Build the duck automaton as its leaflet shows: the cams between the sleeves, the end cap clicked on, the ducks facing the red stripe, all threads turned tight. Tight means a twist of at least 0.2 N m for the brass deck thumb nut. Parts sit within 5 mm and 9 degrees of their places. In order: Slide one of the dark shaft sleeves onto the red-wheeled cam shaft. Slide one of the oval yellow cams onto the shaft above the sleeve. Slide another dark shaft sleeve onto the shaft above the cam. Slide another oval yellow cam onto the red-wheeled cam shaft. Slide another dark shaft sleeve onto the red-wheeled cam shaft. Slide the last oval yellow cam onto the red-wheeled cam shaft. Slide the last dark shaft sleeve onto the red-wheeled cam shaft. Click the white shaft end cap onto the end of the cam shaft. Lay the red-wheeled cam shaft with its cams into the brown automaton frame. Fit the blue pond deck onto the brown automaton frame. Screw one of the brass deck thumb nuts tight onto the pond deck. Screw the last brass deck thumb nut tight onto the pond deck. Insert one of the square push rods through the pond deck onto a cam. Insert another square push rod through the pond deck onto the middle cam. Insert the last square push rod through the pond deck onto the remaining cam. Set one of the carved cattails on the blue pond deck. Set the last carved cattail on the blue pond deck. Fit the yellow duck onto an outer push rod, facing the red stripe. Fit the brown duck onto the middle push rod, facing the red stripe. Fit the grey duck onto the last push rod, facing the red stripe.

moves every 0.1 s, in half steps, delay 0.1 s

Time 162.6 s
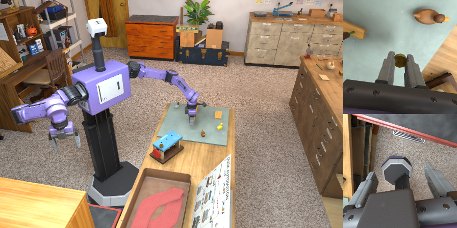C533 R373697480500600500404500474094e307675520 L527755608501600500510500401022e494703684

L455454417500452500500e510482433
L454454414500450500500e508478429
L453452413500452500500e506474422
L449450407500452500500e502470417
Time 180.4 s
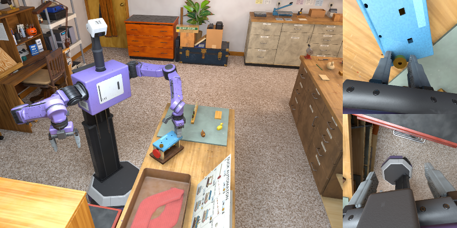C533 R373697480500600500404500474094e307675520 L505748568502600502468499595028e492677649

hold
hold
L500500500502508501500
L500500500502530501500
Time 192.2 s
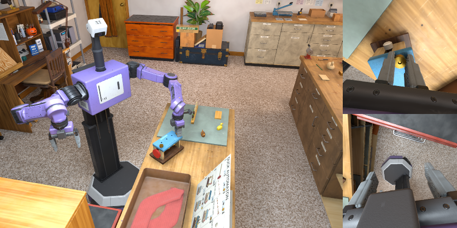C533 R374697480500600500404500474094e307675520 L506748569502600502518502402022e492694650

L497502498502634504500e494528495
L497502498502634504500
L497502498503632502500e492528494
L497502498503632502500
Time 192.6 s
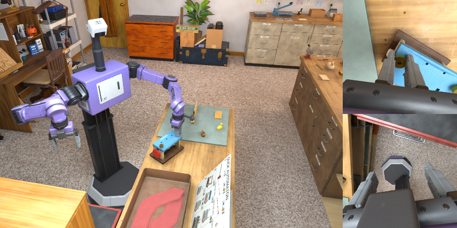C533 R374697480500600500404500474094e307675520 L506748568502600502444502417022e492698650

L497502500503630502500e492524497
L497502500503618502500
L497502500503598502500
L498502499502566501500
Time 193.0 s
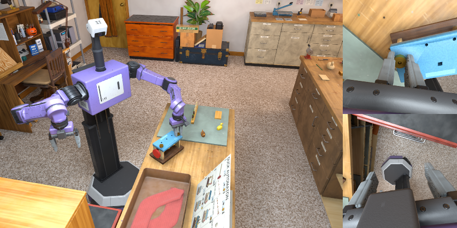C533 R374697480500600500404500474094e307675520 L506748568502600502404502474023e491701650

hold
L498502499499514502500
hold
hold
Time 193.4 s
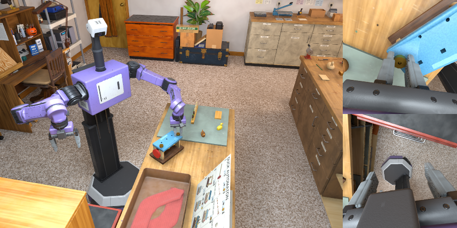C533 R373697480500600500404500474094e307675520 L506748568502600502400502495024e491701650

hold
L497500500500500500510
hold
L500500500
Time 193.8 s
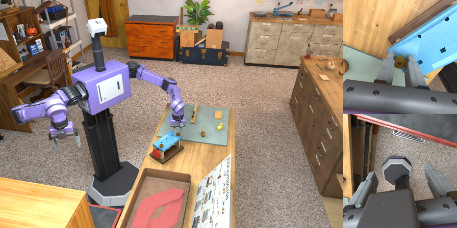C533 R373697480500600500404500474094e307675520 L505748568501600502400502495034e491702650

hold
L502492501e500500500
L500470503e502492497
L505454516500498500500e509484514
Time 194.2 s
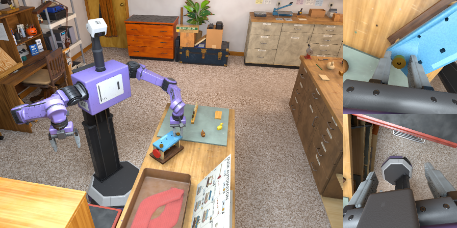C533 R373697480500600500404500474094e307675520 L505747568501600502400502495034e491701650

L518458553500488500500e520484547
L531478590500476500490e527490585
L540498617500464500500e525498613
L543510627500458500500e519498621
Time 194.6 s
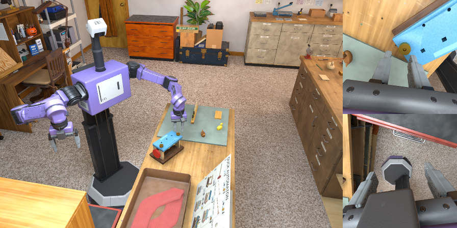C533 R373697480500600500404500474094e307675520 L509741577502600502401502487024e494699661

L543512624499454502500e512496618
L539514619500452503500e503496610
L537512612500450503500e498492600
L536512606502450501500e493490594
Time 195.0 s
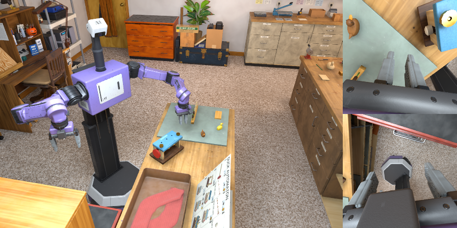C533 R374697480500600500404500474094e307675520 L516743598501600501408501461024e496699680

L535512603500450500500e488488590
L535512601500452500500e484488585
L535512601500452500500
L533510599500452500500
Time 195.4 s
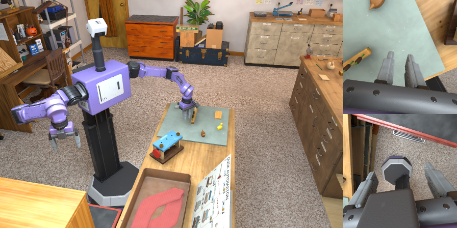C533 R374697480500600500404500474094e307675520 L522745615500600501423501437024e493697696

L534510602500452500500
L535510603500452500500
L537512607500452500500
L538512613500452500500
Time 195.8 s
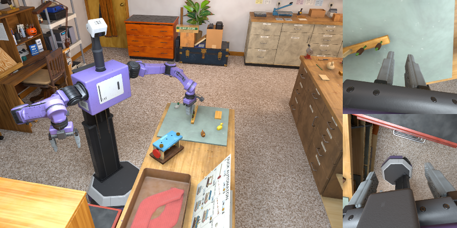C533 R373697480500600500404500474094e307675520 L528747633500600501444501417024e489693708

L541514620500454500500
L539512621500456500500
L539514616500462500500
L533516597500470500500
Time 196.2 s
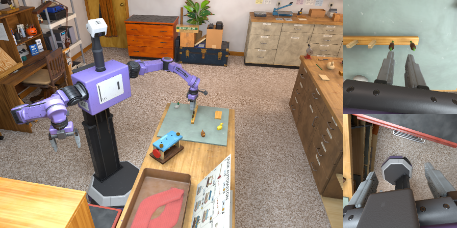C533 R373697480500600500404500474094e307675520 L535750652500600500468500405024e482688719

L524526568500482500500
L513530540500490500500
L505522516
hold
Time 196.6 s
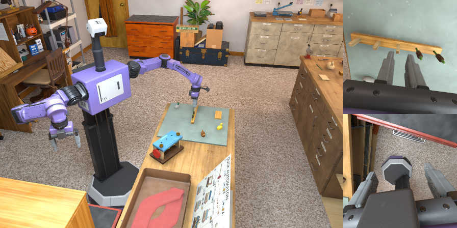C533 R373697480500600500404500474094e307675520 L539754664500600500479500402024e480687723

L500504500
hold
hold
L500520500
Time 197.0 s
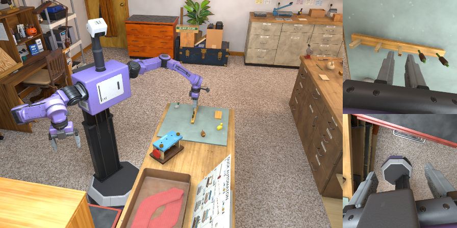C533 R373697480500600500404500474094e307675520 L539755664500600500479500402024e480687723

L498538499500502500500
L498550499
L500544500
L500528500
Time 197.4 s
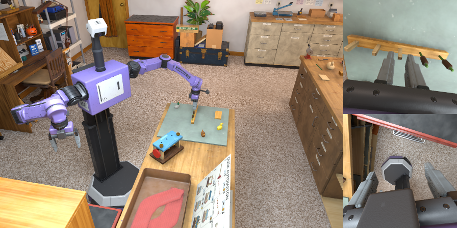C533 R373697480500600500404500474094e307675520 L539760664500600500478500402024e481688722

hold
hold
L500500500500500500476
hold
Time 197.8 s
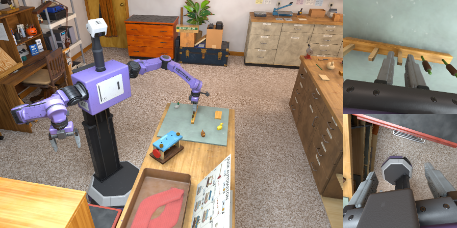C533 R373697480500600500404500474094e307675520 L539763664500600500478500402024e481688721

L500500500
hold
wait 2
L500480500
L497458498
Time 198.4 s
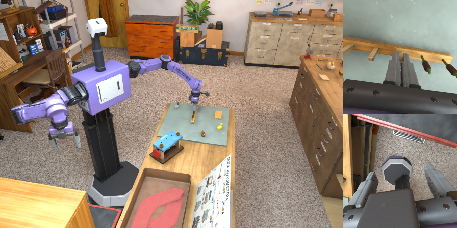C533 R373697480500600500404500474094e307675520 L539763664500600500478500402007e481688721

L486434485
L469426467500504500500
L444438441500506500500
L424456421500510500500
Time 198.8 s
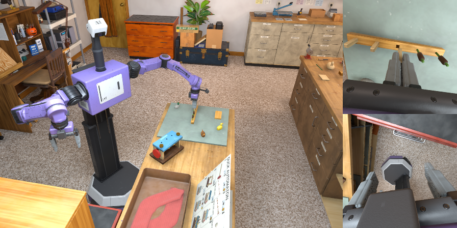C533 R374697480500600500404500474094e307675520 L536753661500600500477500403007e480686723

Re498500499 L412472407500512500500e513514482
L409478401499514502500
L411478399500514503500
L413476396499516502500
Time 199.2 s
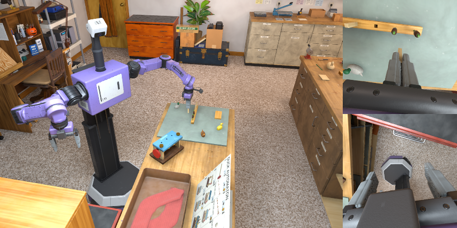C533 R373697480500600500404500474094e307675520 L521747645500600500471500404007e483689719

L418474392500518500500
L423472388500518500500
L430470386500518500500
L434468384500518500500e542522399
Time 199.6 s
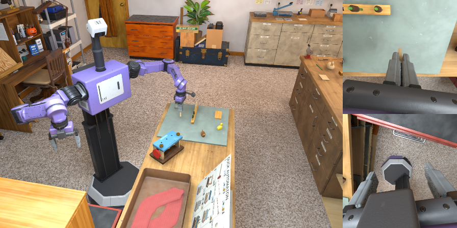C533 R373697480500600500404500474094e307675520 L507743627500600500461500408007e490692707

L438468382500520500500e539516387
L439468380500520500500e533514382
L441468379500520500500e526504377
L443468378499518502500e517500376
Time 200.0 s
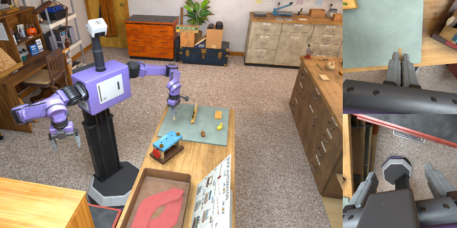C533 R374697480500600500404500474094e307675520 L497738607500600501451501413007e496695687

L447470376499518502500e508496372
L453472375500518500500
L458474372498518499500
L465476369498516499500e478490369
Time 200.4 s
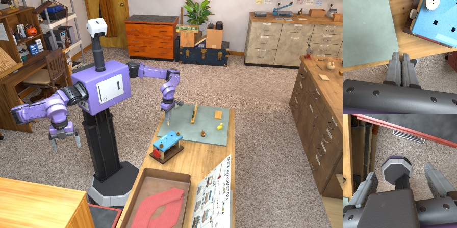C533 R374697480500600500404500474094e307675520 L488732586500600501442501419007e496693665

L471480371498514499500
L475482377498512499500
L479484390498510499500
L483488408497508500500e457494413
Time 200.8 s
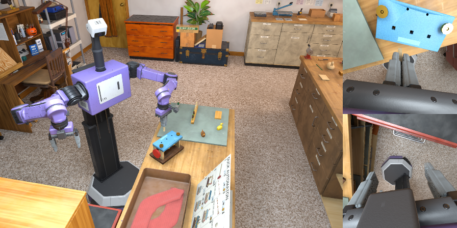C533 R373697480500600500404500474094e307675520 L483729565500600502435502424007e490690643

L488494429497506500500
L492500447
L496512465
L499522482
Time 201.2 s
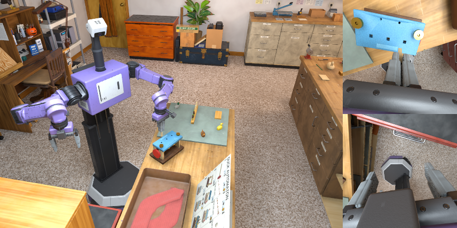C533 R373697480500600500404500474094e307675520 L480728552500600501433501426007e484690633

L500522493
hold
hold
hold
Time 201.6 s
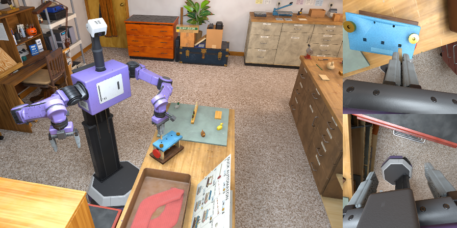C533 R374697480500600500404500474094e307675520 L480731551500600501433501426007e484691633

L500510500
L500522500
L502532501499500502500
L500532503e501524506
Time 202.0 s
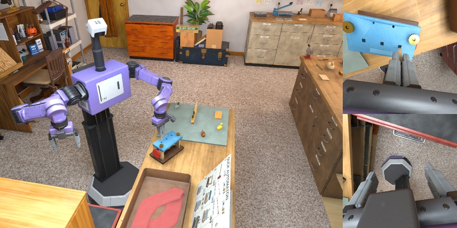C533 R373697480500600500404500474094e307675520 L480734551500600501433500426007e484693633

L500526503e499524502
L499520502
L500514500
hold
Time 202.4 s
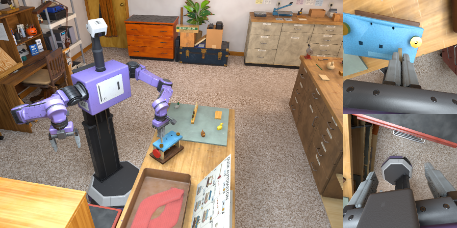C533 R373697480500600500404500474094e307675520 L480738551499600500433500426007e483696634

hold
hold
L500516500
L500530500
L500542500
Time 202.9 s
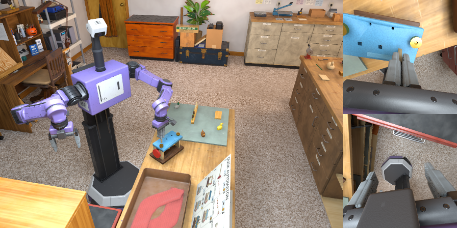C533 R373697480500600500404500474094e307675520 L480739551500600500433500426007e483697634

L500544500
L500536500
L499528502
hold
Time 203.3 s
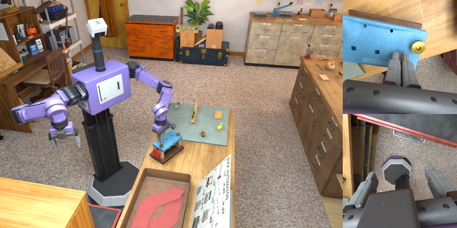C533 R373697480500600500404500474094e307675520 L480746551499600500433500426007e483700634

L500506500
L500502500
hold
hold
L502500501502500501515
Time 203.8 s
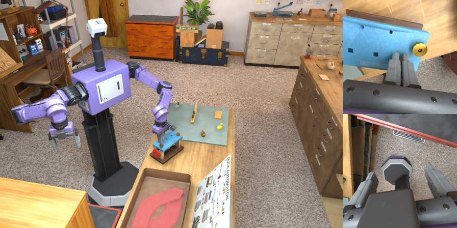C533 R373697480500600500404500474094e307675520 L480748551500600500433500426007e483700634

hold
hold
hold
L500486500e499502502
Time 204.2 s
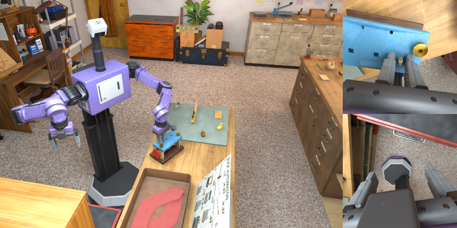C533 R373697480500600500404500474094e307675520 L480748551499600501433500426022e483700634

L499464502
L509452522500498500500
L527458555500496500500
L545478591500492500503e551496590
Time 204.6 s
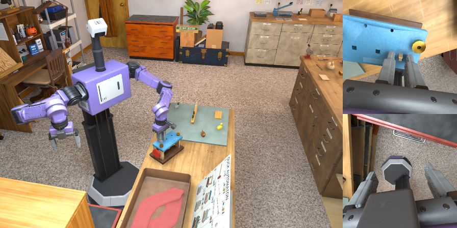C533 R373697480500600500404500474094e307675520 L481742552499600501433500426022e485698637

L556496616500490500500e552508611
L560506627500488500500e547512622
L561512630500486500500e538512627
L560512627500486500500e529504626
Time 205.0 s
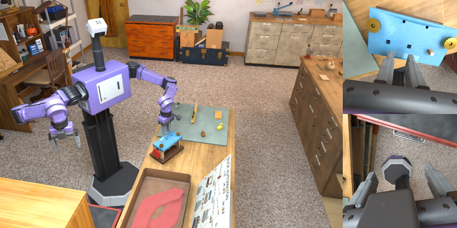C533 R374697480500600500404500474094e307675520 L490741571500600500438500422025e493699657

L560512627502484501500e519502626
L560512627502484501500e509498622
L561514630502482501500e500498624
L562512628502482501500e492494621
